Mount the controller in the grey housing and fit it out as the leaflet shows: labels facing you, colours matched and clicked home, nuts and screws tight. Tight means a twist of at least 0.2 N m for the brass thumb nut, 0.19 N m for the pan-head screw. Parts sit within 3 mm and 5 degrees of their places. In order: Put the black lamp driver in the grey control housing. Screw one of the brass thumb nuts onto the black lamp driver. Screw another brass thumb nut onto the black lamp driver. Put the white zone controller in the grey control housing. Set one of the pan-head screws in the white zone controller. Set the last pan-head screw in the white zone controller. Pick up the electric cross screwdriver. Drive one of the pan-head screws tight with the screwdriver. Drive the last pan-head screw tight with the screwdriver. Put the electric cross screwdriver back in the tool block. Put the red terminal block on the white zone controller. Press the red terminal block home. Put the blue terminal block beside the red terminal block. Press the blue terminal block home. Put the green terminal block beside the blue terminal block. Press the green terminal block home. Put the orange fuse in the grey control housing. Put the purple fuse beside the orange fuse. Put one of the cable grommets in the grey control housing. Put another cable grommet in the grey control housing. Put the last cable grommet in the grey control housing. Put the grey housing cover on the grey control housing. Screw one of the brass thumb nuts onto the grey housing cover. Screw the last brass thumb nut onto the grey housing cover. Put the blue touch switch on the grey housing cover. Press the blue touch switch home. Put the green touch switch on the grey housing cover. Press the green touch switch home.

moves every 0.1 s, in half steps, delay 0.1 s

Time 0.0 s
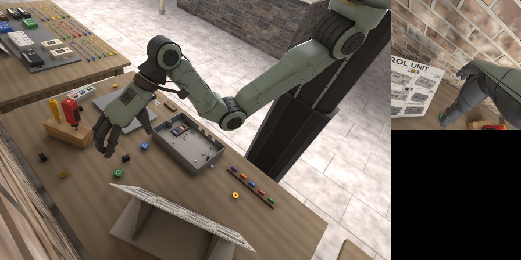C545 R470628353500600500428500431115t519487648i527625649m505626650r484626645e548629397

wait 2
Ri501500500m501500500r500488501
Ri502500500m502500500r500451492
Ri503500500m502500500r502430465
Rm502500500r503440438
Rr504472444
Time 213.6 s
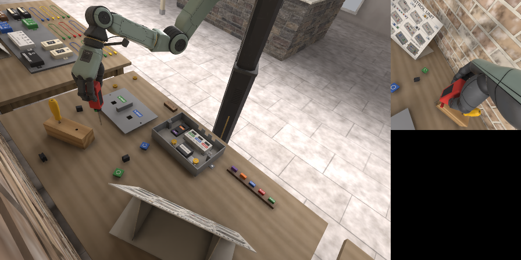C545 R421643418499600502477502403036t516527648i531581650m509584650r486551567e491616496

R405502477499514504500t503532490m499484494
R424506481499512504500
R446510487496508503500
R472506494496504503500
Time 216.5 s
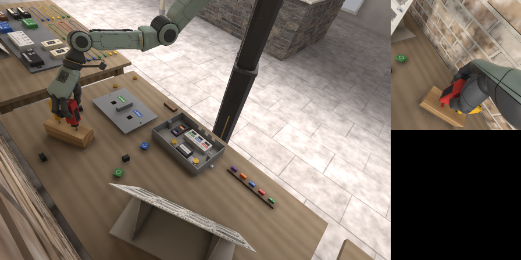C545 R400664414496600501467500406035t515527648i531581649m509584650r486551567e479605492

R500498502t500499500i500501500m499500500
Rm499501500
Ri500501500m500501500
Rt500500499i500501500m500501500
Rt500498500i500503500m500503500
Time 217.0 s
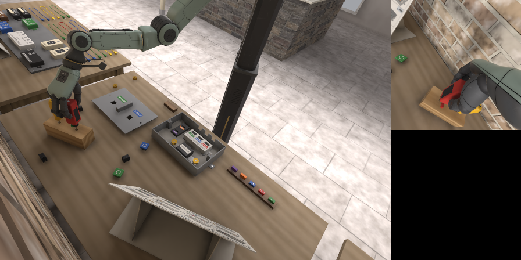C545 R400664414496600501467500406040t515525648i531583650m508586651r486551567e479605492

Rt502494500i500507500m500506499r500499504
Rt503492500i500510500m500509499r501499506
Rt504491500i500511500m500510499r501499506
Ri500508500m500506500r500499507
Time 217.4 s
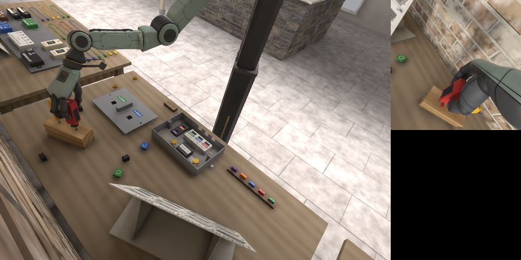C545 R400664414496600501467500406054t517519648i531591650m508593650r486550572e479605492

Rr500499506
Rr500499505
hold
hold
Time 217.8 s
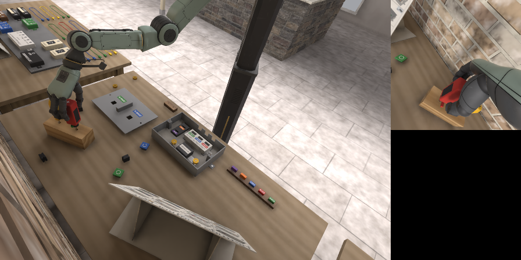C545 R400664414496600501467500406064t519514648i531597650m508598650r486549579e479605492

R500498500
R498498500t501501501
R496496501
R494494501
R493494504
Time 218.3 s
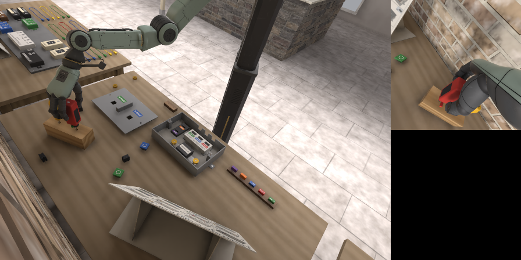C545 R400664414496600501467500406063t519515649i531597650m508598650r487549579e479605492

R495494503
R495490503
R496488501
R498486500
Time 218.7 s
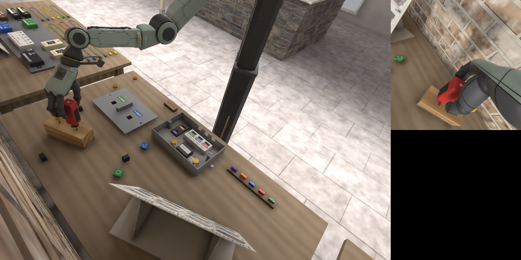C545 R398662414496600501467500406063t520515649i531597650m508598650r487549579e478604492

R500482500
R500470502
R500460500
R500454500
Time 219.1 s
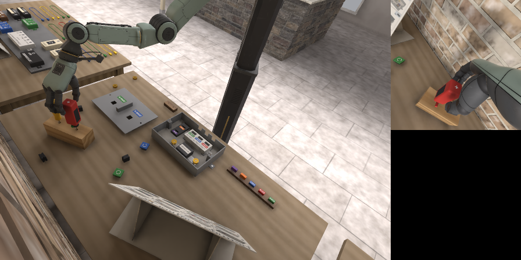C545 R398656414496600501467500406063t520515649i531597650m508598650r487549579e477604492

R500454500
R500472500
R500492500
hold
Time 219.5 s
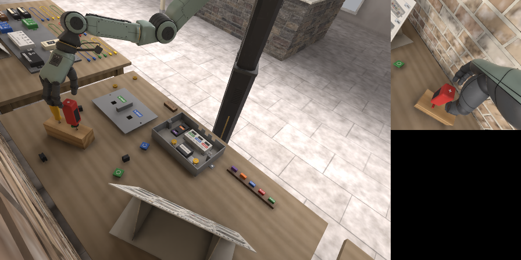C545 R398649414496600501467500406063t520515649i531597650m508598650r487549579e477603491

hold
R500482500
R500466500
R500464500
R500472502
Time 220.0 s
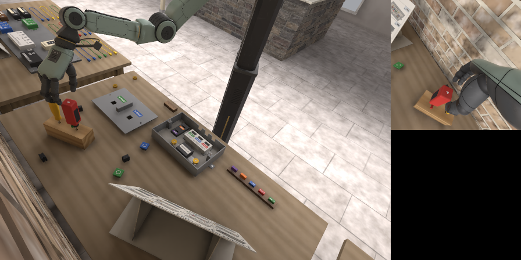C545 R398644414496600501467500406063t520515649i531597650m508598650r487549579e476602491

R500484500
R500494500
hold
hold
Rt500499500i500502501m500499500
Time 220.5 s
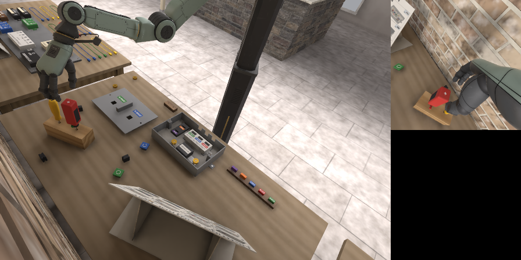C545 R398641414496600501467500406063t520515649i531597650m508598650r487549579e476602491

Rt500493501i498509502m499488497
Rt500483501i494514502m498465476
Rt500477499i491521499m499459454
Rt500480498i493519497m501471448
Ri494512497
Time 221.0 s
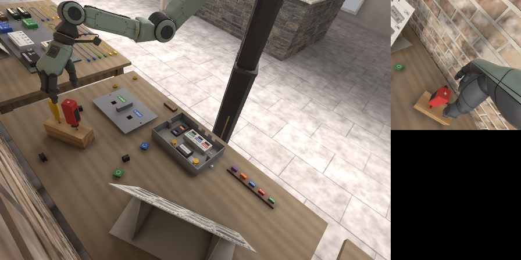C545 R398641414496600501467500406070t520499650i525613652m506563625r487549579e476602491

Rm501499487
Rm500499495
Rt500499500
hold
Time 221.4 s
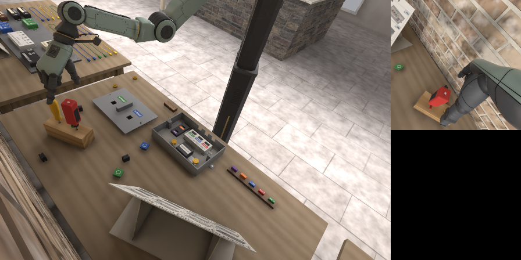C545 R398641414496600501467500406082t519488648i520624649m508553592r487549579e476602491

B498500501
B491500505
B481500510
B471500516
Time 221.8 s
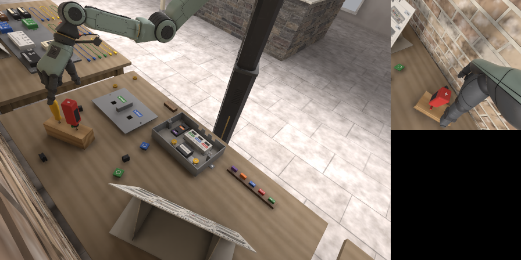C545 R400642414497600501467500405082t519487647i520624649m508552590r487549579e478601490

B463499521
B456499525
B449499526
R500500500 B445498528
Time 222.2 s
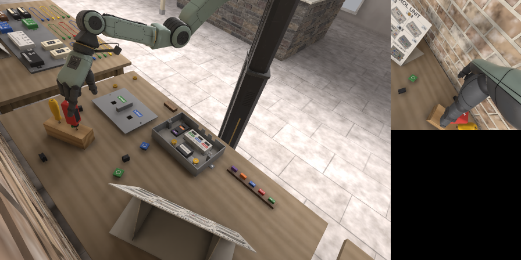C545 R423641401496600501473500404082t520487648i520624649m508552590r487549579e495601482

R502498500500500500500 B443498530
R504498499 B441498529
B442498528
B445498527
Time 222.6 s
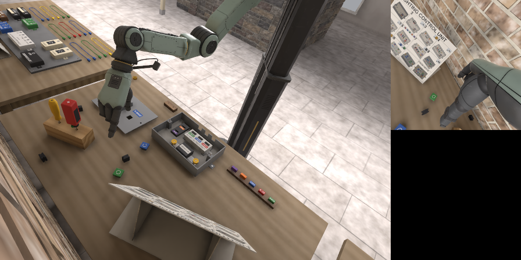C545 R460641384496600501482500402082t520487648i519624649m508552590r487549579e525601471

B449499525
B455499522
B462499519
B470499515
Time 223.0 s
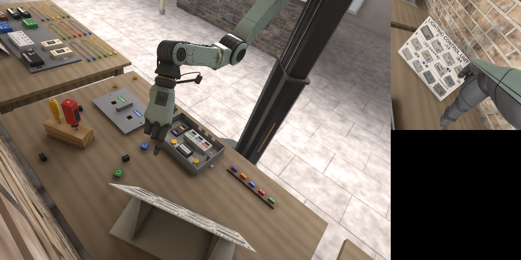C545 R494641372496600501490500401082t520487648i520624649m508552590r487549579e552601464

R495502503 B480500509
B490500504
hold
hold
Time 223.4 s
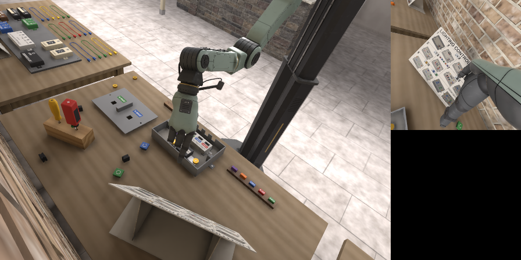C545 R509641369496600500493500400082t520487648i520624649m508552590r487549579e563602463

hold
hold
hold
hold
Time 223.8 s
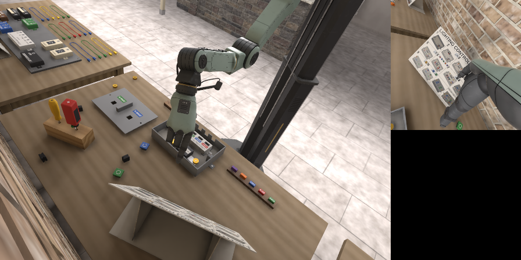C545 R508642369496600500493500400082t520487648i520624649m508552590r487549579e563601462

hold
R498500500
hold
Rt500502500i500499500
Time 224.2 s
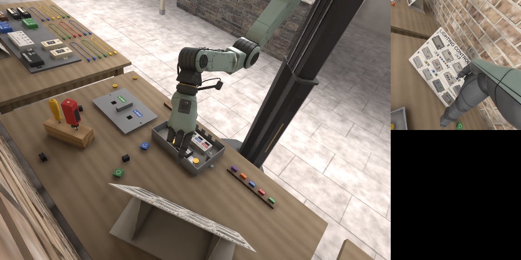C545 R508641369496600500493500400082t520487648i520624649m508552590r487549579e563601462

R520510500500504500500t500505501i500496501
R549526502498512500500t500509501i500493501
R572540501498518500500t500511501i500494500
R586544500498520500500t500509501i500494499
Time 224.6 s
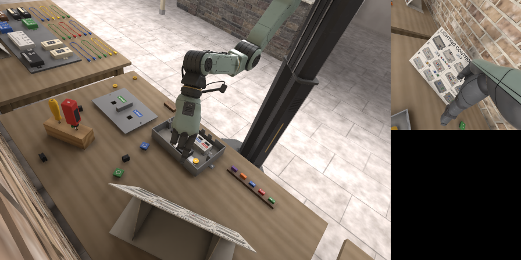C545 R513644369496600500489499401073t520491648i520616651m508552590r487549579e567606464

R592548501498522500500t500506499
R592550501498522500500t500505499
R590550499498522500500t500507499i500498498
R590550499498522500500t500509500i500494500
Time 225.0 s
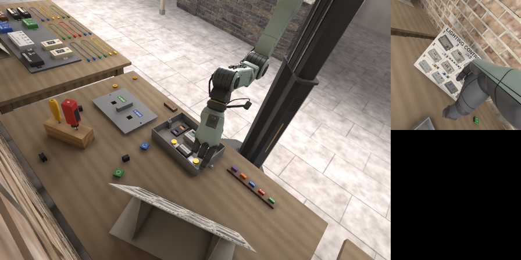C545 R533655368496600499472498404059t520502649i520609650m508552590r487549579e583618471

R590550501498522500500t500510500i500491500
R590548501498522500500t500511500i500489500
R592548501498522500500t500510500i500489500
R592550499496522501500t500509500i500489500
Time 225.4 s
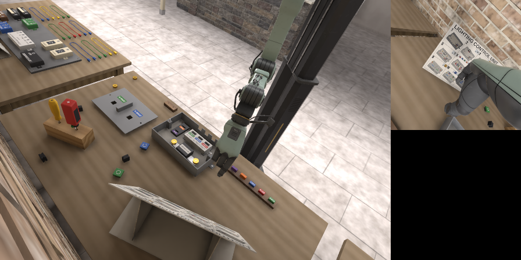C545 R553666368495600498456496410043t520514649i520600650m508552590r487549579e596625477

R590550499496522501500t500509500i500489500
R590550501498522500500t499509500i500489500
R590548501498522498500t500510500i501489500
R590550501498522498500t500509500i500495500
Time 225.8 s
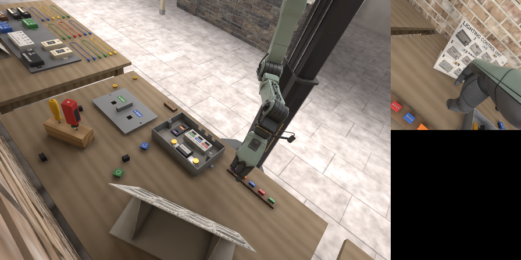C545 R573677368494600497441494420025t520525649i520586650m508552589r487549579e606628481

R588548500498522498500t500504500i500495500
R588546500498520498500t500500499i500499500
R576538500498518500500t500504499i501493499m500500499
R559532500498514500500t500502500i500499500m500501500
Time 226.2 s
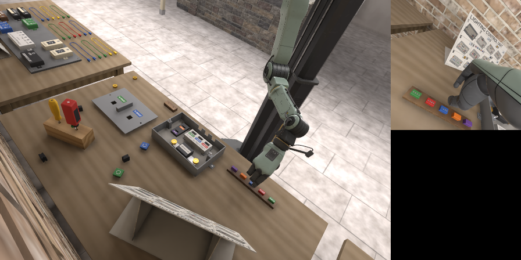C545 R593687368494600496428493431014t519532649i520579650m508552589r487549579e614628481

R537520500498508498500t500503499i500496499
R513508501500504498500t500500501i500502500m500500501
hold
Rt500499501
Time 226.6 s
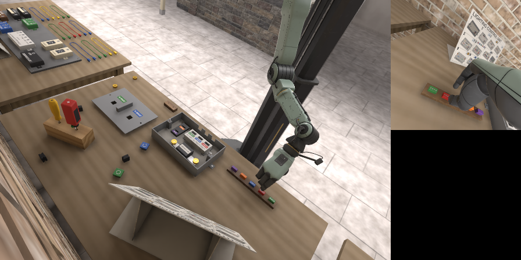C545 R602692368494600495423492436010t520535648i521576649m508553589r487549579e618627479

R500498500
hold
Ri499500500
R500500500
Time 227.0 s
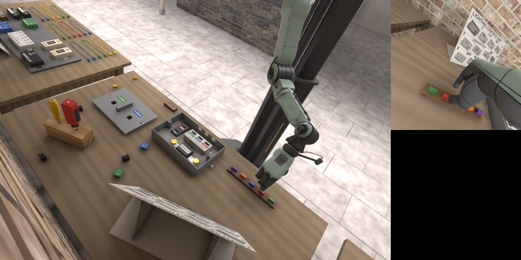C545 R602692368494600495423492436012t520534649i521578650m508552590r487549579e618627479

hold
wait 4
R502518500
R502536498
R502538498500502500500
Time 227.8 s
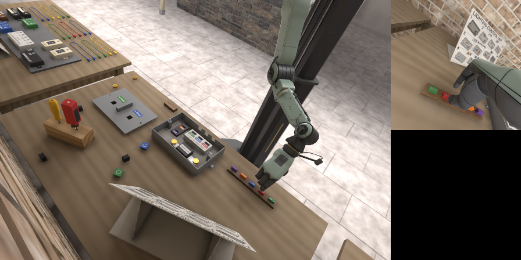C545 R602694368494600495423492436012t520534649i520578650m508552590r487549579e618627478

R502532500
R500526502500500500500
R500518502
R500508500
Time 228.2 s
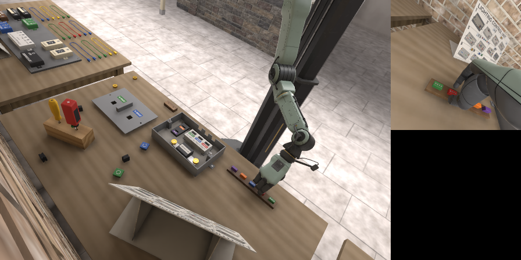C545 R602701367494600496423492437012t520534649i520578650m508552590r487549579e618626476

hold
hold
Rt500503499
Rt500507499i501496500
Rt500506500
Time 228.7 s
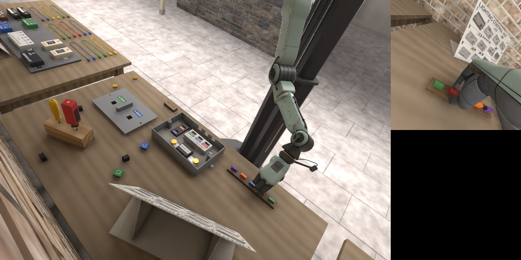C545 R602702367494600495423492437010t520535649i520578650m508552590r487549579e618626476

hold
Rt500503500i500496500
Rt500504500
Rt499500500i500496501
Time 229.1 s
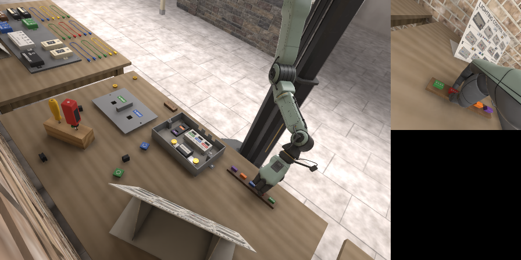C545 R602702367494600495423492437003t520540649i521573650m508552590r487549579e618626476

Rt500501500i500501500
Rt501506498i501495498m500500499
Rt501513496i501490496m500499496r500500496
Rt502516494i502486495
